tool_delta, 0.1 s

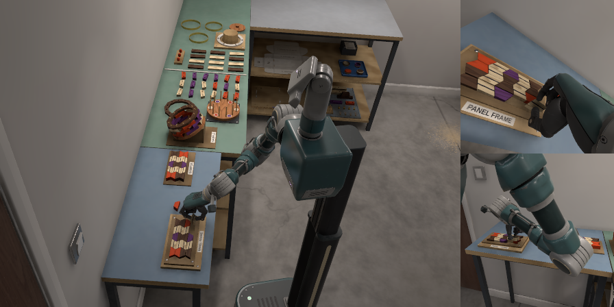R -71 1378 1139, -1 100 -4, -99 0 17, 7, tips 18 31 107, 18 60 108, 6 44 63, -11 43 56, -22 42 51. Base. Camera 1433, 4 67 74, 100 -5 0

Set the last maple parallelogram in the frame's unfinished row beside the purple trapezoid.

R530498509501501485493t500505497i501493496m500500500r500500500l500500500 B500500500
